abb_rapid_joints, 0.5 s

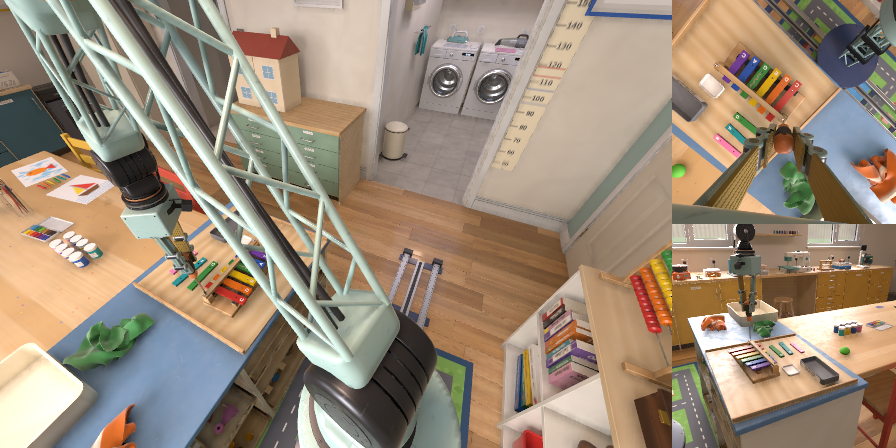R joints 11 33 124 0 23 -45, 638 -114 1012, 0 0 -100, -56 83 0, 32. Torso joints 214. Camera 17 136 1648, 32 -65 -69, -90 -44 0
MoveAbsJ [10.6,32.8,123.8,0.2,23.4,-45.0], vmax, fine, tool0;
g_MoveTo 31.8;
Set_torso [214.0];

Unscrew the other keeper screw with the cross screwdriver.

MoveAbsJ [10.3,32.8,123.8,0.4,23.4,0.8], vmax, fine, tool0;
g_MoveTo 0.4;
